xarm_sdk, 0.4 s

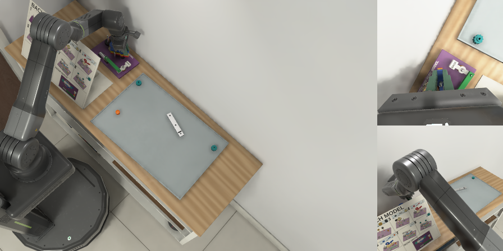R 709 132 922, 11 -16 -98, -83 -56 0, 13. Base. Camera 96 -619 2376, 35 18 -92, 67 -73 11
arm.set_servo_cartesian([708.8, 131.5, 922.1, -179.8, -10.9, -56.2])
arm.set_gripper_position(100)
base.move(0.0, 0.0, 0.0)

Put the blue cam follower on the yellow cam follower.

arm.set_servo_cartesian([708.8, 131.3, 915.9, -179.9, -10.9, -56.2])
arm.set_gripper_position(216)
base.move(0.2, 0.2, 0.0)
